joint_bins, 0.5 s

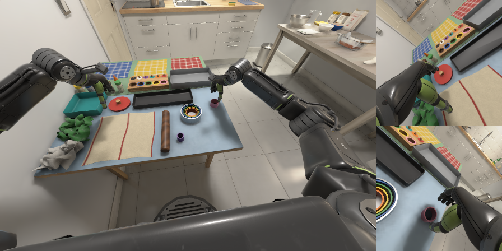R joints 66 41 -59 81 53 -68 28, 627 -240 71, -1 0 -100, 99 13 -1, 66, tips 15 6 124, 21 87 125, 4 87 125, -12 87 122, -27 89 109. L joints 79 53 -68 94 61 -75 39, 583 281 153, -1 0 -100, -100 0 1, 96, tips 15 12 123, 21 -106 124, 4 -106 125, -13 -107 122, -28 -104 102. Torso joints 338. Base. Camera 97 -10 519, 60 -9 -79, -14 -99 0

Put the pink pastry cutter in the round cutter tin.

125 128 128 128 126 131 129 176 128 128 128 128 128 128 128 128 128 128 128 128 128 128 128 128 128 128 128 128 128 128 255 128 128 128 128 128 128 128 128 128 128 128 128 128 128 128 128 128 128 128
